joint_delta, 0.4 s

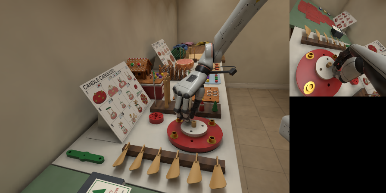R joints 52 23 121 47 58 -148, 462 -257 80, 10 3 -99, 84 53 10, 17, tips 21 47 176, 34 84 178, 8 85 178, -15 60 80, -31 59 73. Torso joints 536. Base. Camera 624 395 485, 3 -91 -41, -100 1 -10

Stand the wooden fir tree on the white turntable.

R500499499499501502510t500496500i500506500m500504500r500497508l502497509 B500500500
